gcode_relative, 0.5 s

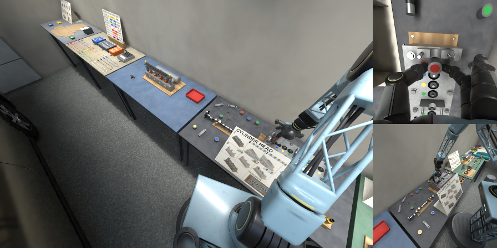R 632 -195 129, 4 10 -99, 93 -36 0, 29, tips 0 -27 175, 30 101 175, 0 25 178, -30 95 177. Base. Camera 8 228 938, 54 20 -82, 35 -94 0

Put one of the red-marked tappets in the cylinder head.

G91 G1 X-0.2 Y0.5 Z-6.2 A-4.2 B1.7 C-0.1 S14.1
